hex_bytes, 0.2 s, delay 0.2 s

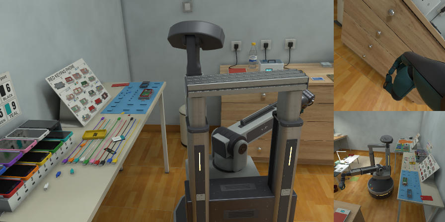R 778 840 1646, 1 100 0, 11 0 99, 0, tips 18 38 104, 19 55 103, 7 33 73, -8 29 66, -17 30 59. Base. Camera 1405, -3 40 91, 100 7 0

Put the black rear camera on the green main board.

801802704800800800FEF800800800800800800800800800800800800800800800800800800
